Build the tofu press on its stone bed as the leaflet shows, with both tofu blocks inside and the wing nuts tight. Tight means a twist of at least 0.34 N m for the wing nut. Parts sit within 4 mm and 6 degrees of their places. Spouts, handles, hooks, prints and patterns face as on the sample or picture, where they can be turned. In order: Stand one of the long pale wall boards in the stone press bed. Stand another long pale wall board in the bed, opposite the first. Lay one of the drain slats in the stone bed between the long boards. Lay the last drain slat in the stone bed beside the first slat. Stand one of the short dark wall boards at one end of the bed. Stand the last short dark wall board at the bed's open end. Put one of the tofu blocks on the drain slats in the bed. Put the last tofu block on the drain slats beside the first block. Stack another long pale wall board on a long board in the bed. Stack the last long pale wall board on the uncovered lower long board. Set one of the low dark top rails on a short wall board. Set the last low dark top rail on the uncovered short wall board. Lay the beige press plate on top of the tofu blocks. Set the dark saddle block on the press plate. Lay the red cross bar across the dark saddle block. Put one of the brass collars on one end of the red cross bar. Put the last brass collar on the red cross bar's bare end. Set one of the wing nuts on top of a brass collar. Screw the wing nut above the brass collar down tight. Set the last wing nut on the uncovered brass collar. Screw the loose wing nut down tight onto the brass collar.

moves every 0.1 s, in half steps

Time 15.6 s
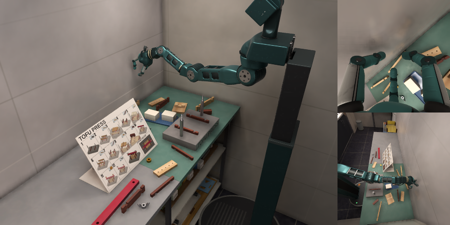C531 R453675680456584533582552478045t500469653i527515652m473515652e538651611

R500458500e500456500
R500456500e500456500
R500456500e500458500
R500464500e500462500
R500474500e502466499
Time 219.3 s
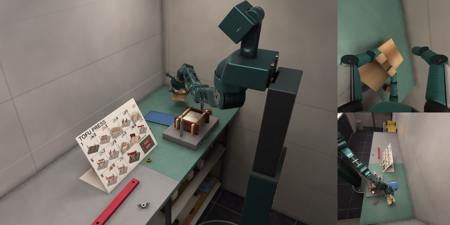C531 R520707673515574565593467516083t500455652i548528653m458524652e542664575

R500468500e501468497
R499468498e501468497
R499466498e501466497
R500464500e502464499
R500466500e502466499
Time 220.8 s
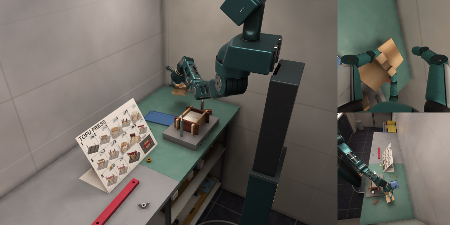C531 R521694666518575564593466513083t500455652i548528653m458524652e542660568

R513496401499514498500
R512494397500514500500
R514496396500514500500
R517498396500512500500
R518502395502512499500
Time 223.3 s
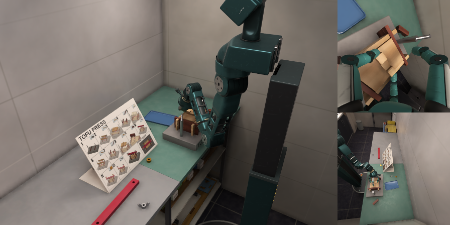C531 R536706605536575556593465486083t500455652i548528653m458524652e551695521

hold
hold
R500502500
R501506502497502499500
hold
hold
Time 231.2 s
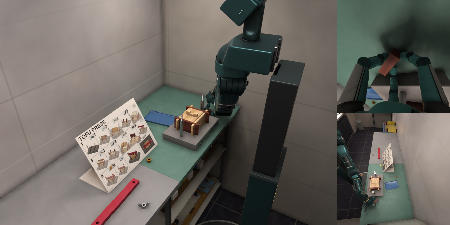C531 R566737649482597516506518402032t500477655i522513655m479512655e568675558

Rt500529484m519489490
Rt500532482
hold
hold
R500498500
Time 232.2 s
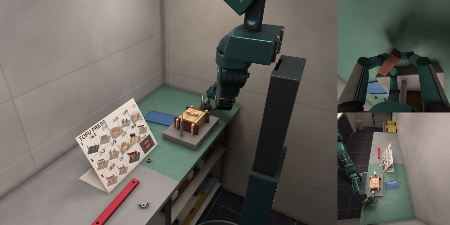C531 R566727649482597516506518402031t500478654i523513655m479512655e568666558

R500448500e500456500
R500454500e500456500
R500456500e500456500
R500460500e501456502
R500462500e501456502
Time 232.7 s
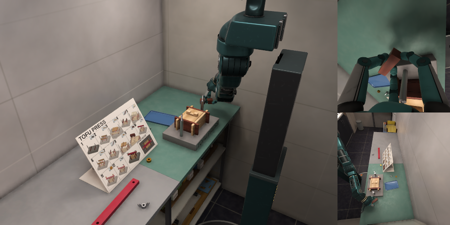C531 R566715649482597516506517402031t500478654i523513655m479512655e568655558

R499470498e499456503
R500484500e501472502
hold
hold
hold
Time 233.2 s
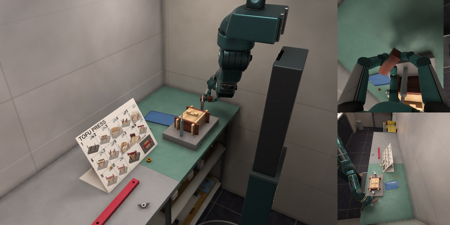C531 R566712649482597516506518402031t500478654i523513655m479512655e568649558

hold
R496480498497498499500
R491460496497492499500
R476442491496482498500
R463434485492472495500
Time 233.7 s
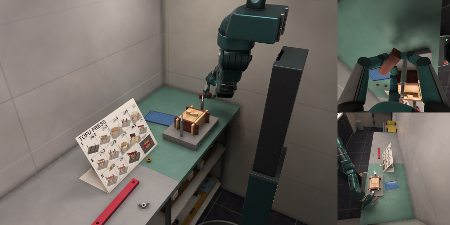C531 R563703648482598512515515402031t500478654i523513655m479512655e567649558

R452430478491466496500
R445434470492462498500
R439442457493462497500
R437448447495462496500
R438462428493464497500
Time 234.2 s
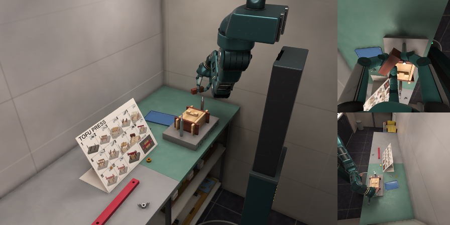C531 R548688637484599501548508412031t500478654i523513655m479512655e563650558

R444478415493464497500
R457496409492464495500
R467510410491462494500
R480524421490462495500
R486532431491464496500
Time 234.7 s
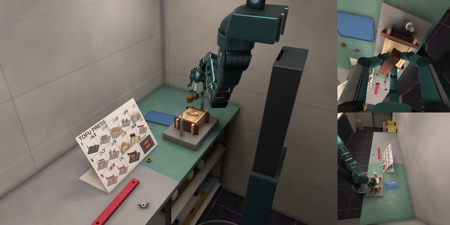C531 R539689614491599490574500433031t500478654i523513655m479512655e558657548

R493536446492466498500
R496540458493468500500
R499540475496478500500
R500536488
R501522497498498501500
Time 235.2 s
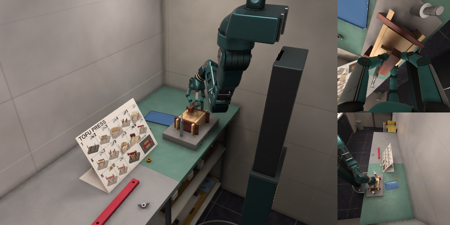C531 R538699606494599485586497449031t500478654i523513655m479512655e558661543

hold
hold
hold
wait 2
R500500500502502503500
R500502500506502506500
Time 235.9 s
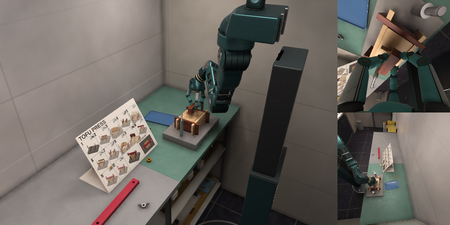C531 R538699606492599485585499448031t500478654i523513655m479512655e558661542

R502504499506502506500
R502502499504502507500
R500504500505502509500
R501506502507502508500
R501510502506500506500
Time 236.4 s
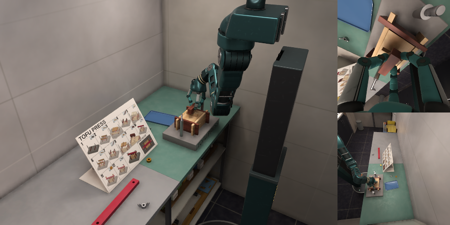C531 R538701606486599491584507447031t500478654i523513655m479512655e560663539

R502516499502500503500
R499518498
R500518500
R500518500
R500518500
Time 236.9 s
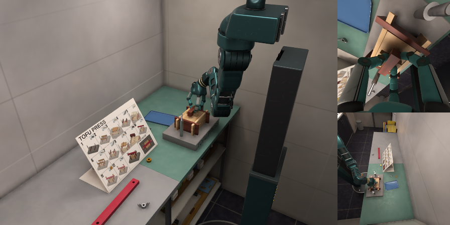C531 R538706606484598491584509447031t500478654i523513655m479512655e560664537

hold
Rt500505497m505497497
R500504500t500509496m508496495
Rt500513494m510494494
Rt500500497i509505500m499501497
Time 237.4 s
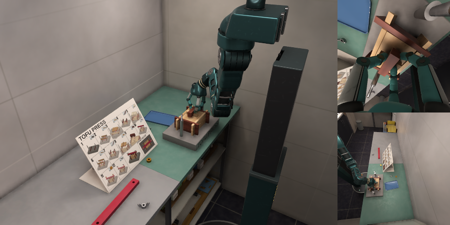C531 R538706606485598491584508447032t500476654i522513655m480512653e560664537

Rt500486497i513507500m492504499
Rt500488496i513507500m488507500
Rt500481499m487507502
Rt500490501i500500499m496502501
Rt500497502i496498498m502499500
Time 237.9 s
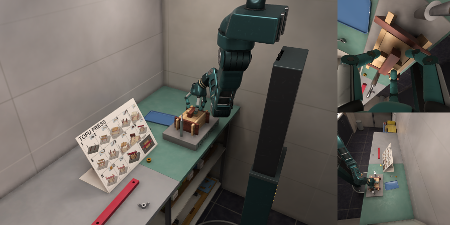C531 R538707606485598491584509447063t500456652i534519654m468519653e560664537

Rt500503501
Rt500504501
Rm503498499
Rm504498499
Rm505497500
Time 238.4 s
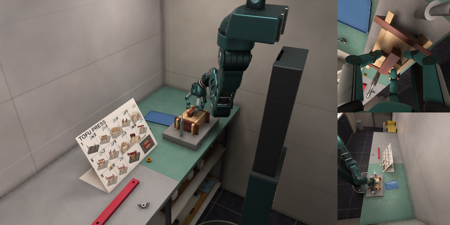C531 R538706606484598491584509447055t500461653i531518653m471517653e560664537

Rm505497500
Rm505497500
R500498500m505497499
R501484502m504498498
R496468500m500500499
R479456492501494497500m497502500
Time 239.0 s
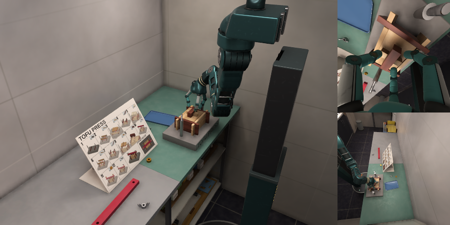C531 R537702606485598491585509447053t500461653i531518653m475514652e560663538

R456456482500488496500m496502501
R429464468500482496500
R409476454499480494500
R405488443499478491500t500501500
R406494438499478494500
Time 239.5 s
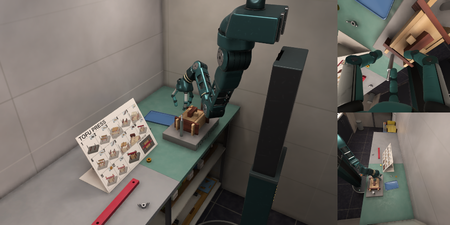C531 R517695595493599490593503463054t500461653i531518653m472516653e552664536

R409498431500480496500
R414500428500480496500
R418502423499480498500
R424506420499482498500
R426508416499484498500
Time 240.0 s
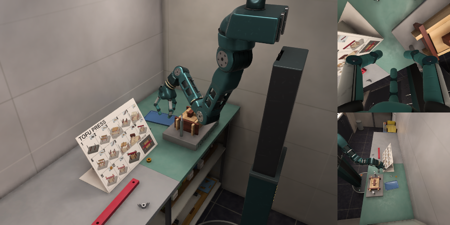C531 R495695575498599489598499480054t500462653i531518653m472516653e544666528

R429510414499484498500
R432512410500482500500
R436514410500482500500
R440516408498484501500
R441516407498484501500
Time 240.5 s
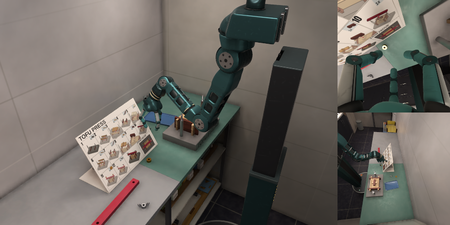C531 R478699551501599488600498495054t500462653i531518653m472516653e540668518

R443518406499484503500
R445520405499484503500
R446522404499482503500
R446524404500482500500
R449526405501484502500
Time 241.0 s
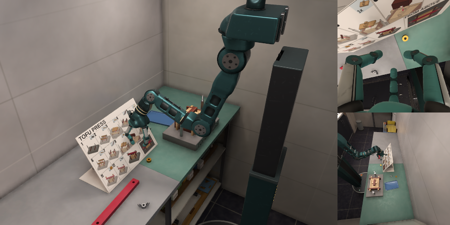C531 R463705525503599489599498511054t500462653i531518653m472516653e537669510

R449526405501484502500
R451526403501482502500
R451526403502480503500
R451526403502482503500
R453528402504482502500
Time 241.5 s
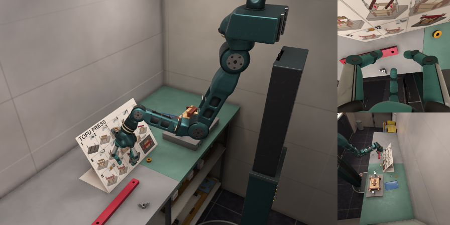C531 R450712499503600492596499528054t500462653i531518653m472516653e531667503

R454528401505480504500
R459528401505480504500
R460526400505480504500
R462528399505480504500
R466534406505480504500
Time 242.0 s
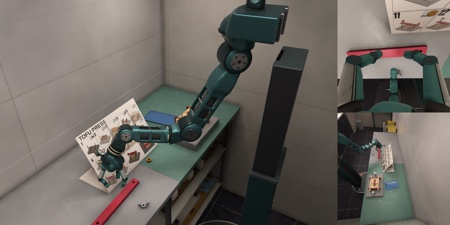C531 R439720473502600498589499545054t500462653i531518653m472516653e520663494

R472540419505484504500
R483540452504490502500
R494536483501496502500
R499520498
R501506502
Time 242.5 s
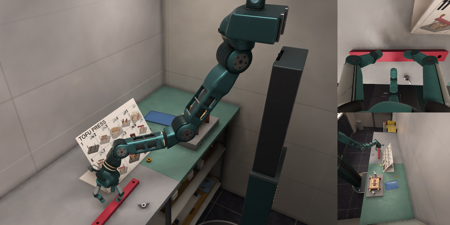C531 R436728464500600501586499551054t500462653i531518653m472516653e514659488

R501500502
hold
R500504500i502501500m495503500
R499516498t500495500i507504500m490506500
R500530496498500501500t500494500i507504500
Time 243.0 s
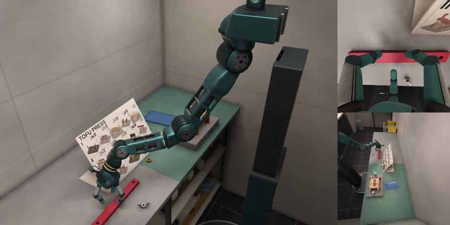C531 R436731464500600500586500551064t500459653i534520653m466520653e514658488

R500540496
R501540497
R505532497
R509522495
R507510496
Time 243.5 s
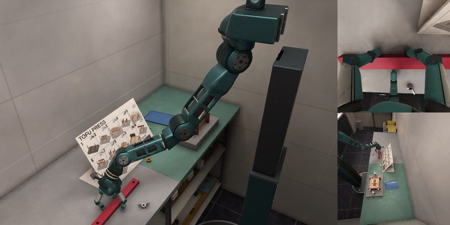C531 R437739462500600500586500551071t500456653i538522653m462522653e511657487

hold
hold
hold
Rm509495500
Ri501500499m510494502
Rm511494502
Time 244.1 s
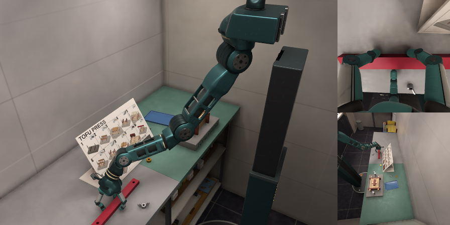C531 R437739462500600500586500551067t500456653i538522653m468518653e512657487

Rm512493501
Rm514492499
Rm513492497
Rm516491495
Rm516491494
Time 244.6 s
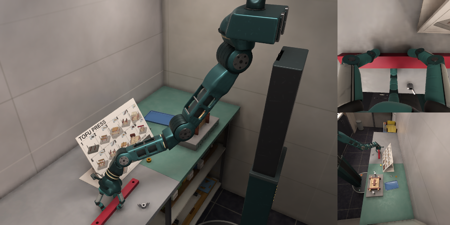C531 R437739462500600500586500551061t500455653i539523652m478513655e512657487

Rt500501499i498499500
Rt500502499
Rm515492495
Rt500502500
R500498500
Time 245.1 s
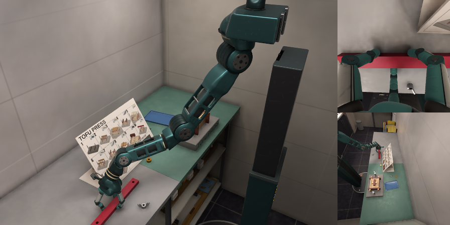C531 R437739462500600500586500551061t500455652i539523652m478513656e512657487

R500484500
R500466500
R500448500
R500434504
R497416514503498498500
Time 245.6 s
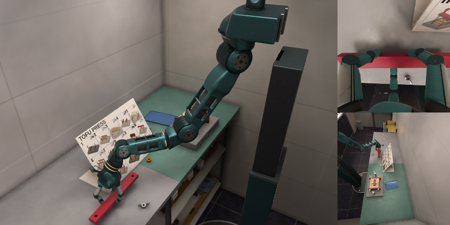C531 R437727463500600500586500551061t500455652i539523652m478513656e515660488

R493402523504496495500
R487400536508494493500
R482404548510492489500
R478410560512488488500
R474418569512484488500
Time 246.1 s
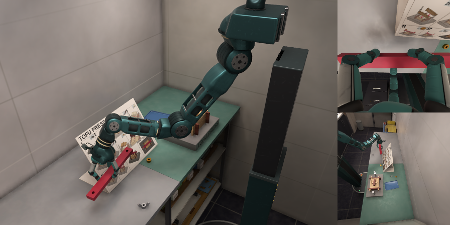C531 R433702475507599508581490557061t500455652i539523652m478513656e509656491

R473426575513482487500
R473430579512480486500
R473436582512478486500
R473440587512476488500
R477444589512476488500
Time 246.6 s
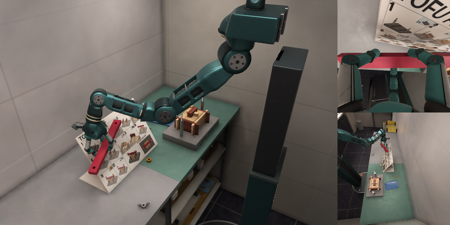C531 R426685498515597521566474570061t500455652i539523652m478513656e495643498

R479444592511476487500
R483448592509474488500
R485452595507474489500
R491456597507474489500
R495456599505472490500
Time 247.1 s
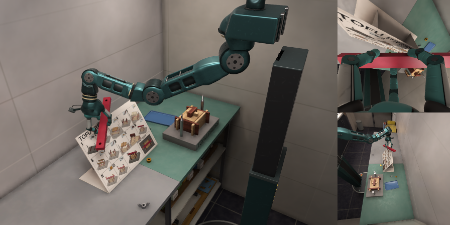C531 R423672523519593532545463581061t500455653i539523652m478513656e484627509

R500460600505470490500
R506464602505470490500
R509468604504470491500
R514472604504470491500
R520476602502468492500
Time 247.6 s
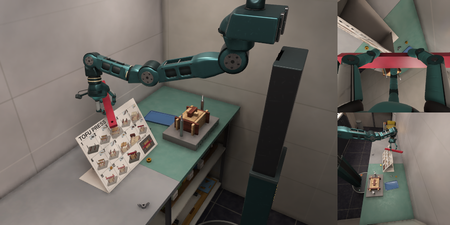C531 R425663551517590540517457589061t500455653i539523652m478513656e481612522

R524482602502466492500
R529486602502464492500
R533492601500464493500
R537498597500464493500
R539502591500462493500
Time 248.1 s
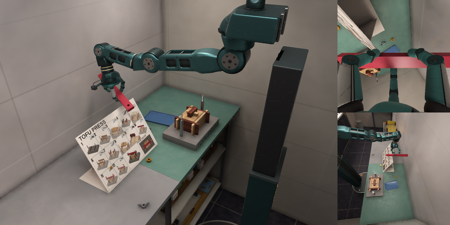C531 R433662578509589545484457589061t500455653i539523652m478513656e484604536

R540506586499462494500
R543510582499462494500
R544516576499462494500
R544520569499464494500
R544520565497464495500
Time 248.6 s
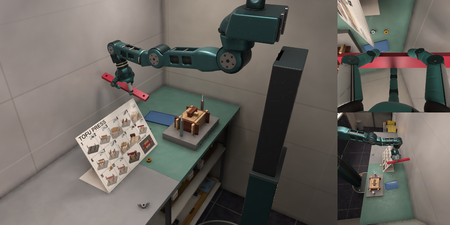C531 R444665598498590544453460579061t500455653i539523652m478513656e490603547

R545520562497462495500
R545522559499462494500
R547524554499464494500
R549526550496464493500
R550526547496464493500
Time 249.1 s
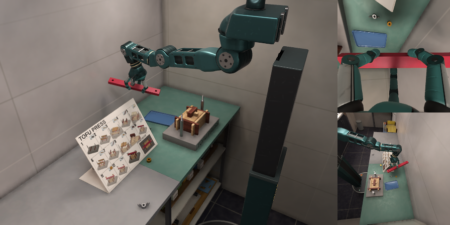C531 R457672613489592539427466559061t500455653i539523652m478513656e498607556

R552526543496464493500
R556528539496464493500
R558526535496464493500
R561526531495464491500
R563524527495464491500
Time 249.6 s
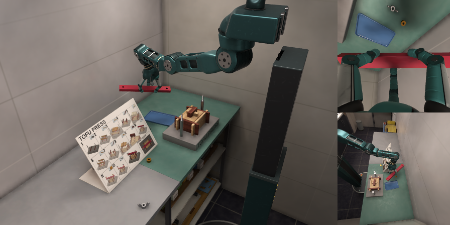C531 R472679623484594529409474532061t500455653i539523652m478513656e507617560

R566524521495464491500
R572524515494464490500
R576520510495464489500
R582518504495464489500
R585516498493466488500
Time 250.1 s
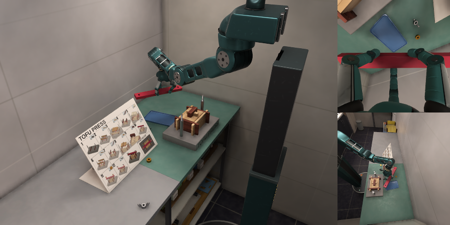C531 R493685626485597519401484502061t500455653i539523652m478513656e519632560

R590512490492466486500
R595510482492466486500
R599506470492466486500
R599500463492468486500
R597496455490470487500
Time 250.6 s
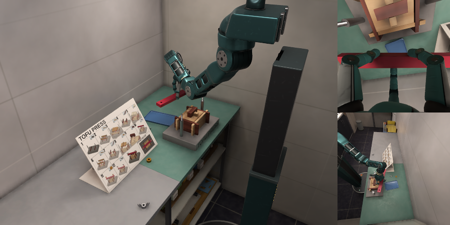C531 R518687619492599508404495473061t500455653i539523652m478513656e532647554

R592494451491470489500
R586492448494472490500
R574494448494478490500
R548506464496486493500
R522518482496492498500
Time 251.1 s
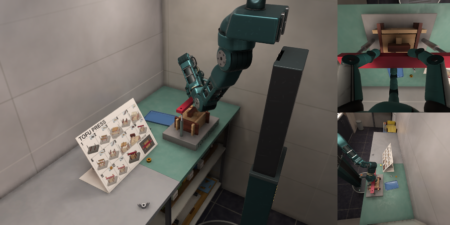C531 R537687607499600502411500455061t500455653i539523652m478513656e542659543

R504514495
hold
R498500501
hold
hold
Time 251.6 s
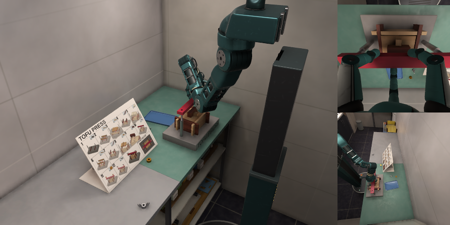C531 R537689607499600501411499454061t500455653i539523652m478513656e543659542

R501502502501500502500
R502508503502500503500
R502510503500502504500
R501510502
R500512500501500502500
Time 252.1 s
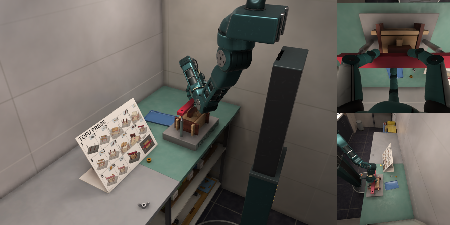C531 R537691607496600502411497455061t500455653i539523652m478513656e544660542

R501512497
R501508497
hold
hold
R500500500
R500492500
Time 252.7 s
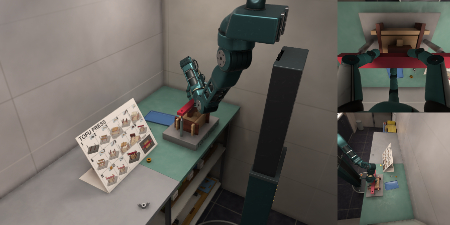C531 R537691607496600502411497454060t500455652i539523652m478513656e544660541

hold
R499494498
hold
hold
hold
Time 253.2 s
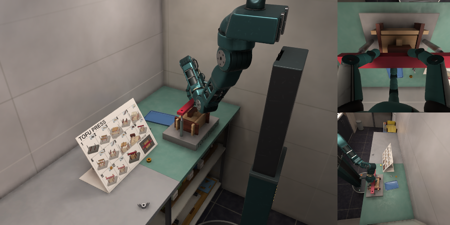C531 R537690607496600502411498454061t500455653i539523652m478513656e544660541

hold
R503502501
R503506501499500503500
hold
R503502501
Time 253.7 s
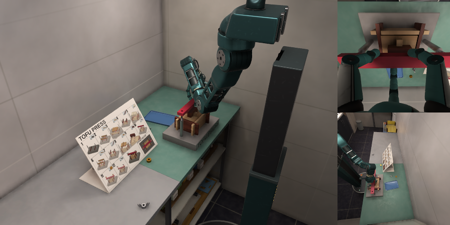C531 R538691607495600502411496454061t500455653i539523652m478513656e545660541

hold
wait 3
R499502498
R498502497
R497502495
hold
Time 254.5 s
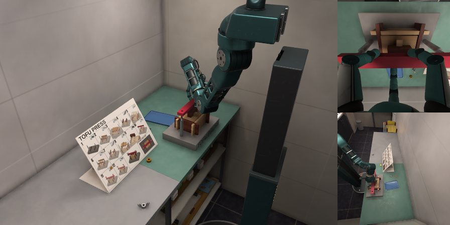C531 R538691607495600502411497454061t500455652i539523652m478513656e545660541

R498502497
R498502497
R499502498
hold
R502498503
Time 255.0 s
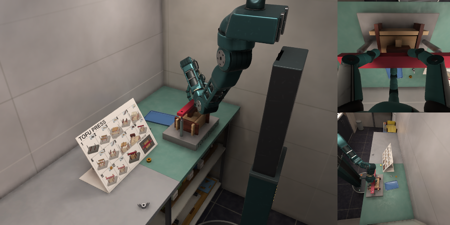C531 R537692606495600502411496454061t500455653i539523652m478513656e545661541

R503498505
R503500505
R504500507
hold
hold
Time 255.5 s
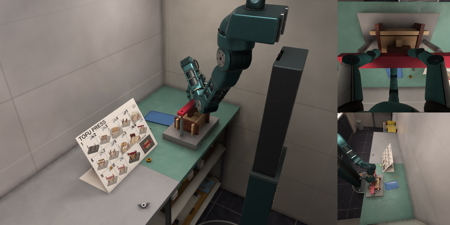C531 R538692607495600501411496454061t500455653i540523652m478513656e545660541

R502502503
R501504502
hold
hold
R501500502
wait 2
